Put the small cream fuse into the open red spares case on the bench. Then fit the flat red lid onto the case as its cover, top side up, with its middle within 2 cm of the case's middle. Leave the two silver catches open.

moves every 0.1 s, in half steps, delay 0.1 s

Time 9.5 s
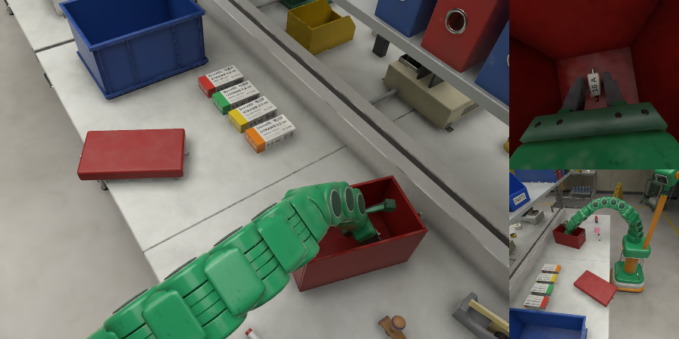C551 R585739389554582516529500404036e515645333

R494472498
R485442496
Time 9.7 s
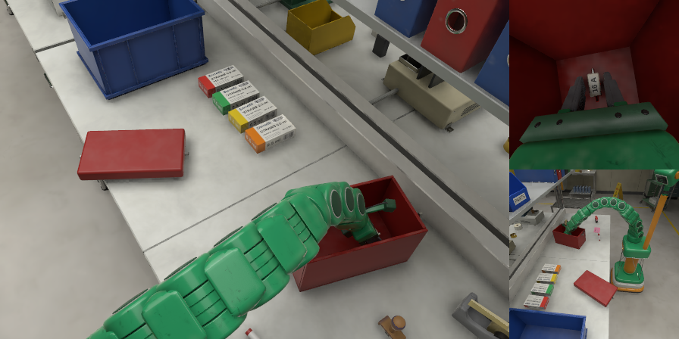C551 R584737389555582516529500404036e514644332

R477416494e476448469
R472400490e470440464
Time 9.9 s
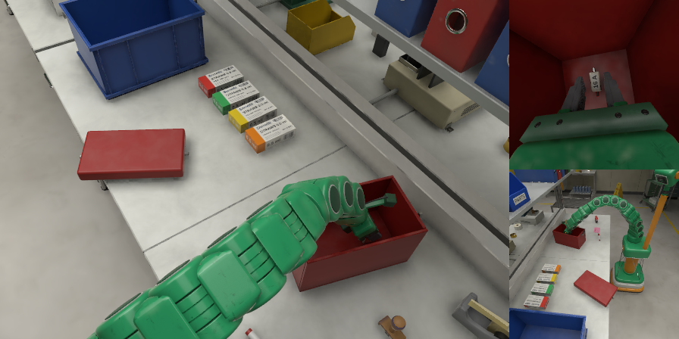C551 R581728388555582517529500404036e511638329

R469388491
R467388494500500500503
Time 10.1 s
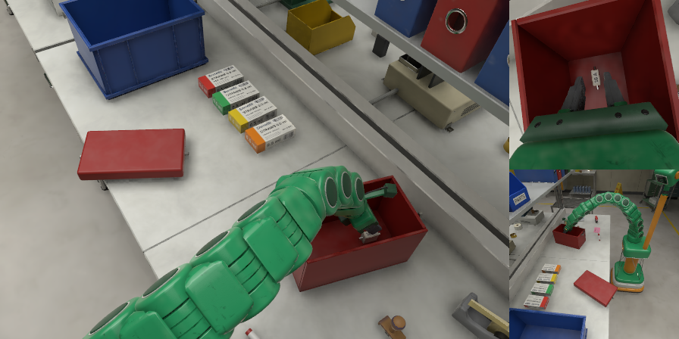C551 R578715387555582517529501404036e508630325

R451402497502500501500
R432416505506502505503
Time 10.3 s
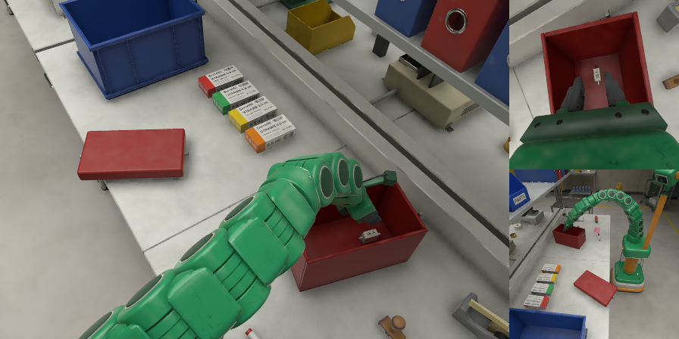C551 R573704387555582518529502404039e503623321

R410442518508502509500
R391464526513500510505
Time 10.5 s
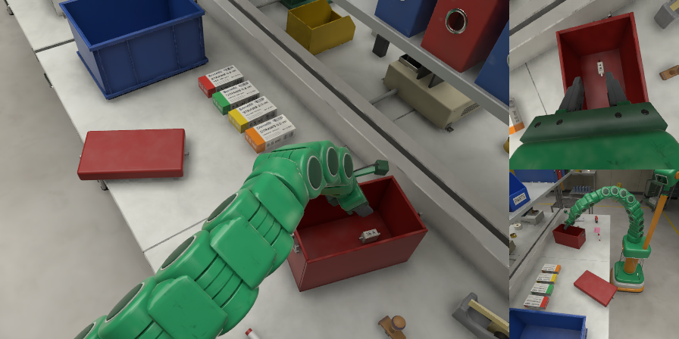C551 R563697388553582521528506404042e498617319

R381480528514500511500e455470477
R376486527516500512504
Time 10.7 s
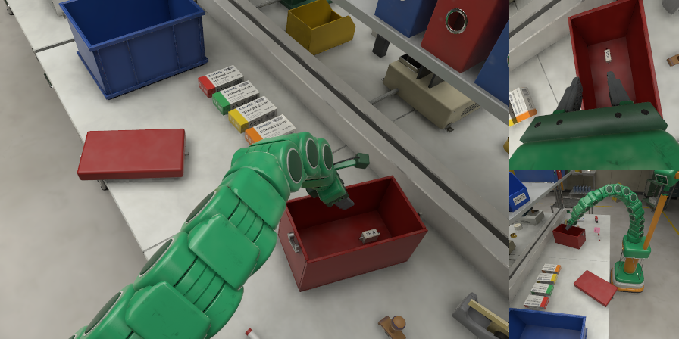C551 R550695391550583525528512405047e492613316

R377486530517500514500
R377494530517500514505
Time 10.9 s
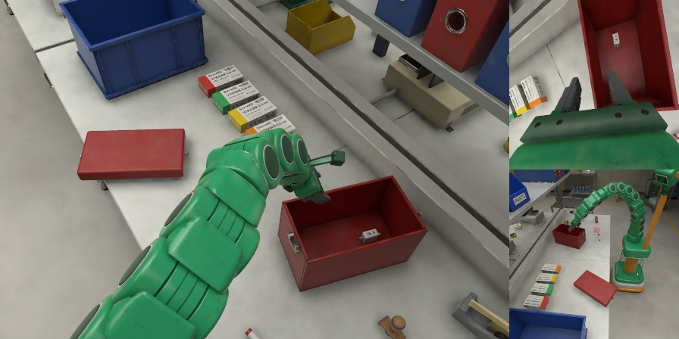C551 R537693394547583531527519406051e486610315

R378498531519500515500
R378504531519498515505
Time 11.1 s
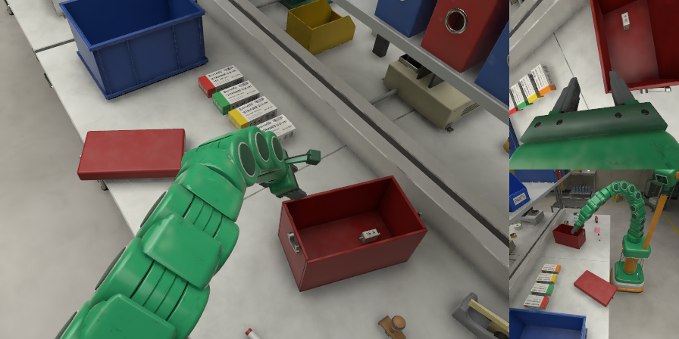C551 R523693398543582536526527407056e480608314

R377512533520498513500
R379516534522500515504
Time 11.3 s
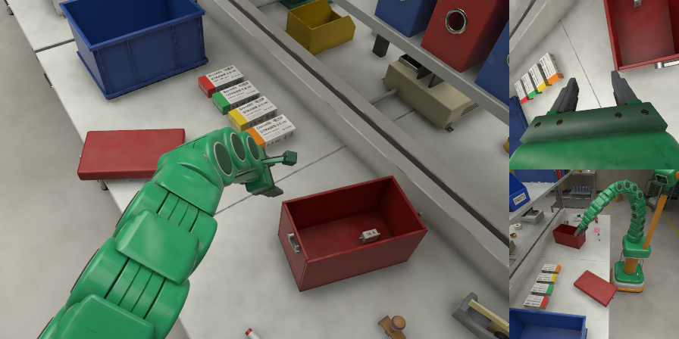C551 R510694401540581543525535410061e472606314

R380524533522500515500
R383526532522500515505
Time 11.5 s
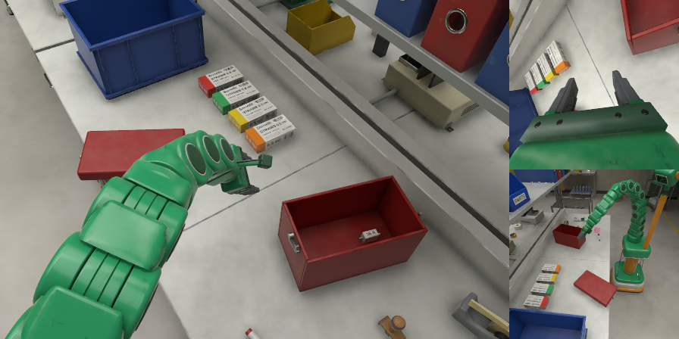C551 R497696405536579549523544413065e463605316

R381530531522498515500
R383528532523498513505
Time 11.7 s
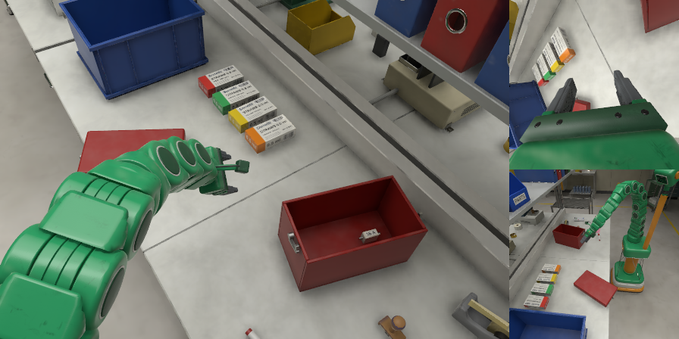C551 R484699408533576556521552417070e452606319

R390528530521500512500
R395526529520500513505
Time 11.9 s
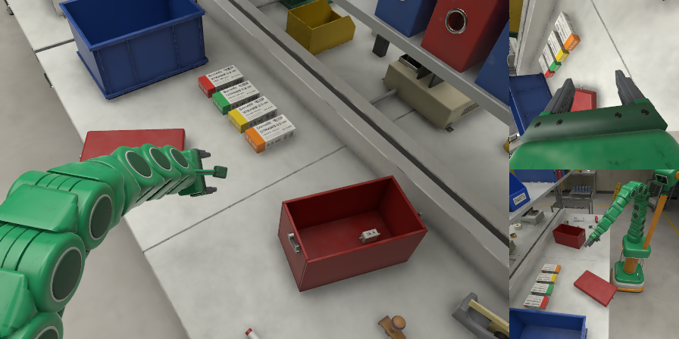C551 R472703412530573561518559421075e437608323

R399526528520498513500
R401528526520498510500
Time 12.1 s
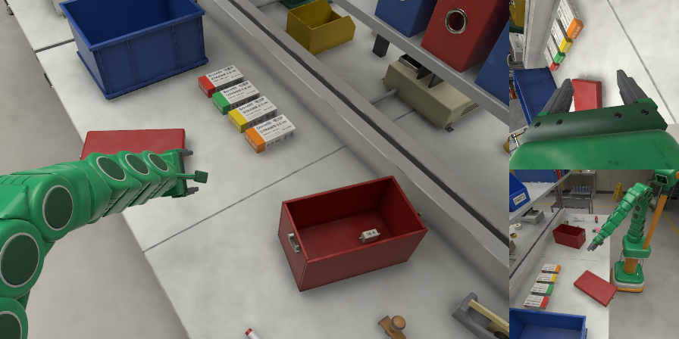C551 R461705415527569567516565426080e424612325

R416522523517500508500
R454510512e455522502
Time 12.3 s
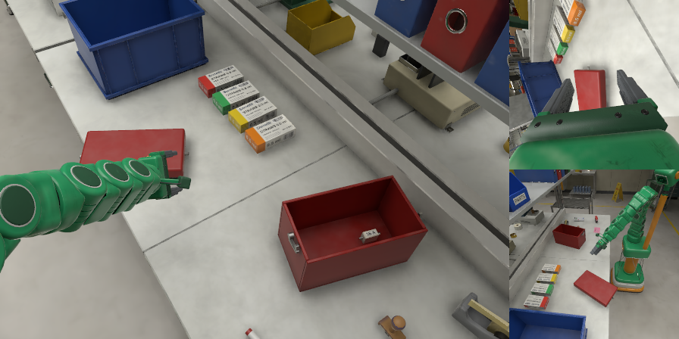C551 R451708417526566571514570430080e411618326

R488504503503498502500e504500501
R497502500e517494501
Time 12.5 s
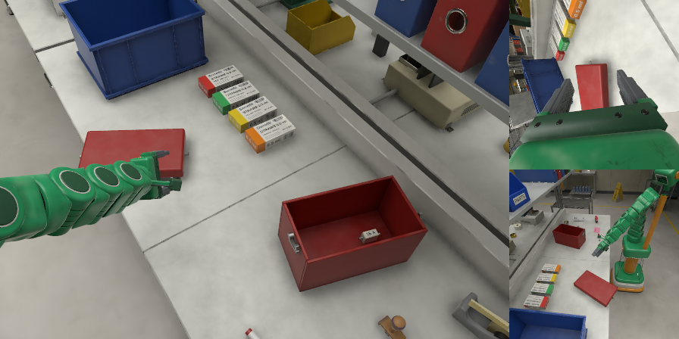C551 R450708417525565572513571431080e411618326

hold
hold
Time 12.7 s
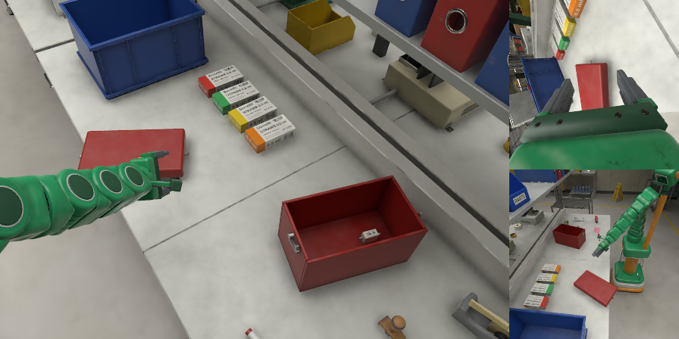C551 R449709418525565572513572431080e412617326

Re514494501
hold
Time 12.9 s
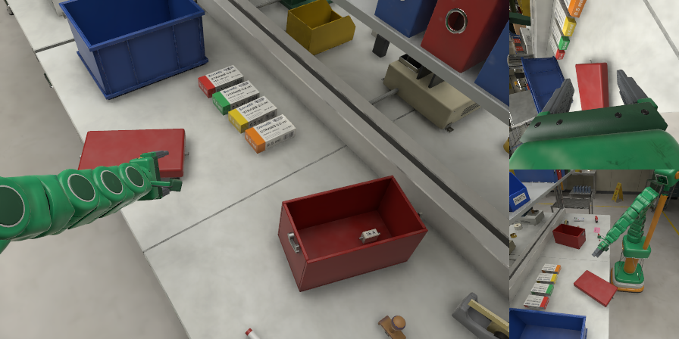C551 R450708418525565572514572432080e413617326

R498500499499500502500
R488502503502500501504e502500501
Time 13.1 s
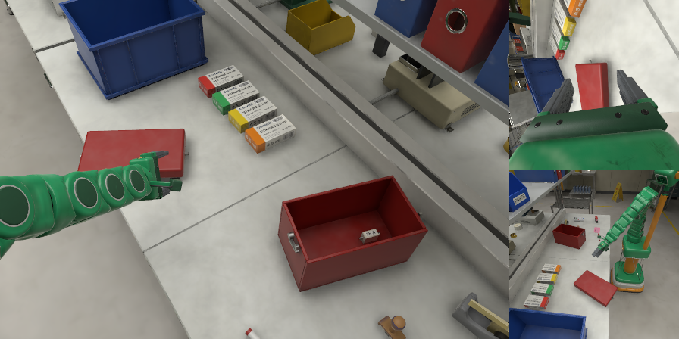C551 R449708418524565572513571431080e414616326

R445516515512500504500e457522507
R414524521517500508500e424542509
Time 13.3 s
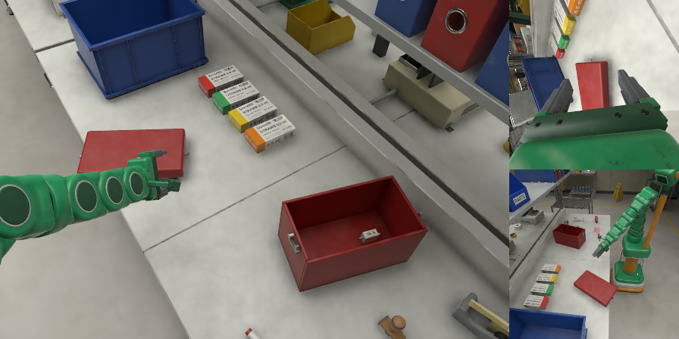C551 R444710419524562575512574434084e411619327

R440518514512500504500e449528506
Re492506504
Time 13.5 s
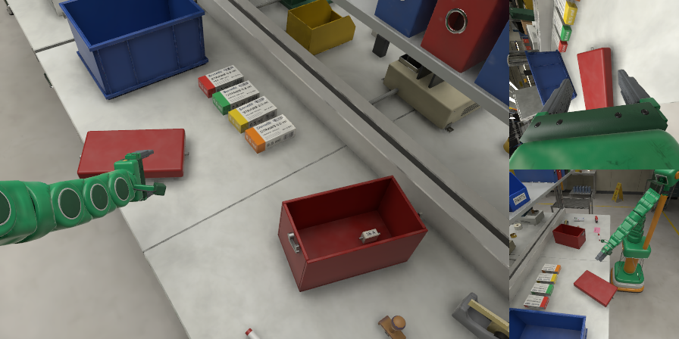C551 R437712421523559577511578438084e404622327

R497500500502500501505
R469508506508500503500e486510504
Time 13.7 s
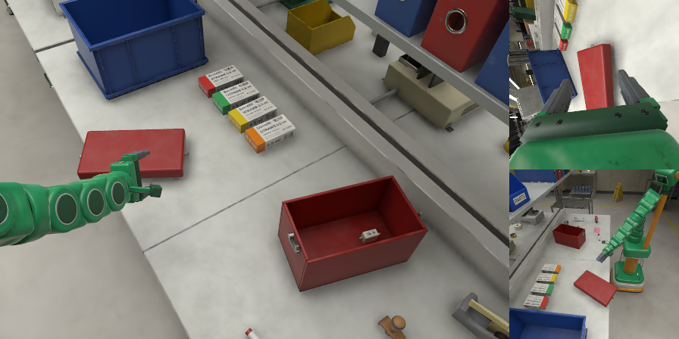C551 R437712421523559578510578438089e404622327

R422524518518500506504e454532512
R393536523524500509500e430550518
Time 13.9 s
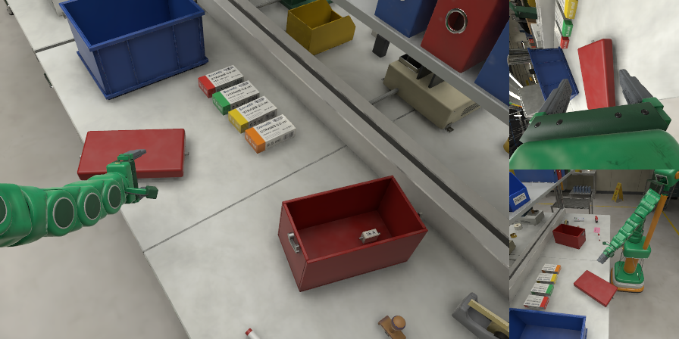C551 R429715423521554581508582443093e400625329

R386538525528500510500e430558524
R391542521532498508500e437568532
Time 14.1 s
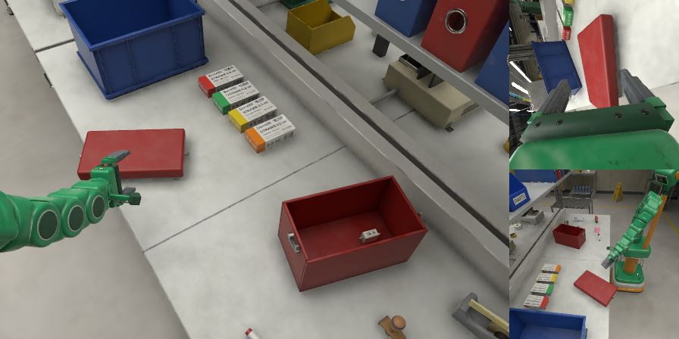C551 R416719425520546586505588452093e391632331

R400546518535496507500e442580538
R412552515535494507500
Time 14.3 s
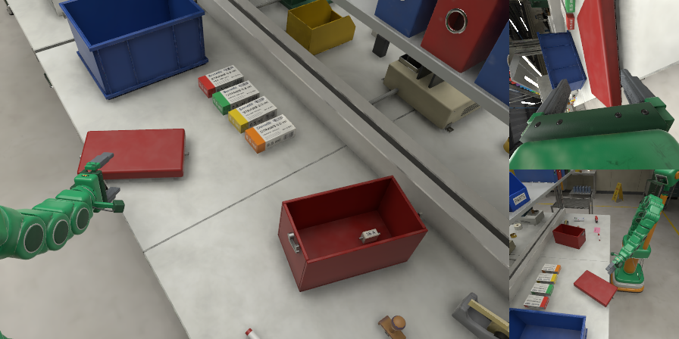C551 R405724427518536592503593463093e384640335

R432548515536492506500
R446550513535490504500
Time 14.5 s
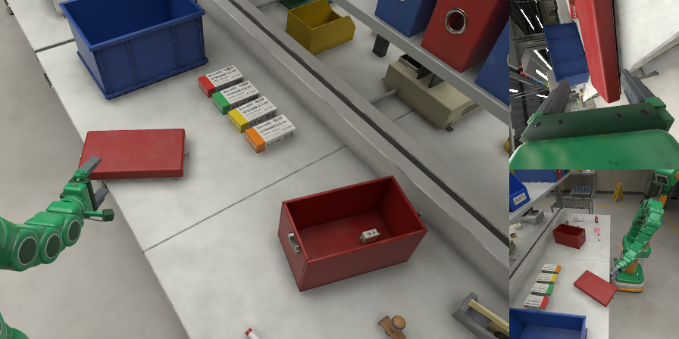C551 R397729429515523596502597476093e380651340

R452546513533490503500e484604556
R459544513532490502500e489602553
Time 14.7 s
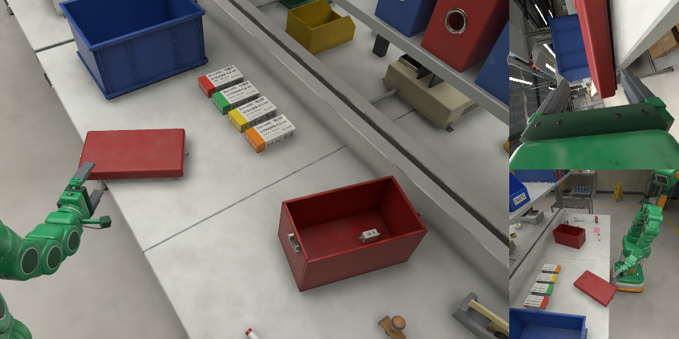C551 R392734431512512599501599488093e377661346

R471538510526492503500
R483520505516494502500
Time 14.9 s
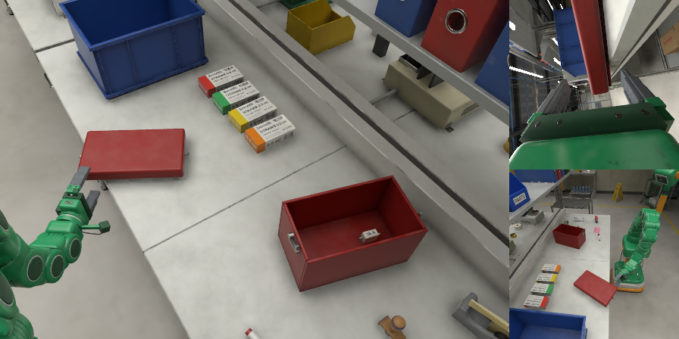C551 R389739432509502600501600498093e376671350

hold
hold
